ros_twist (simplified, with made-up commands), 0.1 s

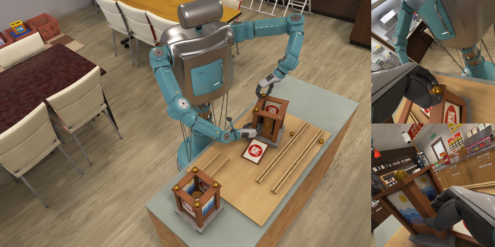R 433 121 932, -56 75 -34, 80 60 -1, 18, tips 16 30 124, 21 62 125, 4 64 125. L 357 224 1054, 0 0 -100, 21 98 0, 23, tips 15 -29 124, 24 -67 125, 6 -66 125. Base. Camera 1279 -565 2101, -65 22 -73, 42 90 -10

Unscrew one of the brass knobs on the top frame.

right_twist: {linear: {x: 0.000, y: 0.000, z: 0.000}, angular: {x: 0.00, y: 0.00, z: 0.00}}
right_gripper: {position: 0.003}
right_thumb: {thumb_x: 0.000, thumb_y: 0.000, thumb_z: 0.000}
right_index: {index_x: 0.000, index_y: 0.000, index_z: 0.000}
right_middle: {middle_x: 0.000, middle_y: 0.000, middle_z: 0.000}
left_twist: {linear: {x: -0.001, y: -0.004, z: 0.001}, angular: {x: 0.00, y: 0.00, z: -2.01}}
left_gripper: {position: 0.031}
left_thumb: {thumb_x: 0.000, thumb_y: 0.017, thumb_z: 0.000}
left_index: {index_x: 0.000, index_y: 0.000, index_z: 0.000}
left_middle: {middle_x: 0.000, middle_y: -0.015, middle_z: 0.000}
cmd_vel: {linear: {x: 0.000, y: 0.000}, angular: {z: 0.00}}
